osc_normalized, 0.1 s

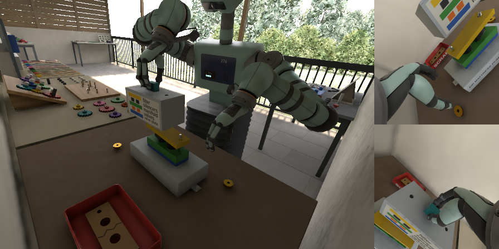R 601 49 1059, -1 7 -100, 99 -16 -2, 13, tips 13 26 104, 20 52 105, 6 52 105. L 539 249 927, 0 0 -100, -97 23 0, 63, tips 12 -2 104, 20 -77 105, 6 -77 106. Base. Camera 947 408 1185, -74 -50 -44, -59 81 7

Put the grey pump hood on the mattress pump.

[0.074, -0.102, -0.071, 0.000, 0.000, 0.000, 1.00, 0.000, 0.000, 0.000, 0.000, 0.000, 0.000, 0.000, 0.000, 0.000, 0.029, -0.134, 0.054, -0.003, 0.003, 0.019, -0.69, 0.000, 0.000, 0.000, 0.000, 0.000, 0.000, 0.000, 0.000, 0.000, 0.000, 0.000, 0.000]
